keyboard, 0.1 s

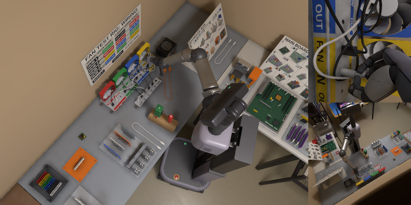R 54 1589 943, 11 82 56, -98 -1 21, 0, tips 14 30 89, 16 48 89, 5 36 59, -8 34 54. Base. Camera 2443, 4 93 36, 100 -5 0

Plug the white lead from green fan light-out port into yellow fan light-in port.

> r1 z8 thumb 1 -1 1 index 0 1 0 middle 0 0 1
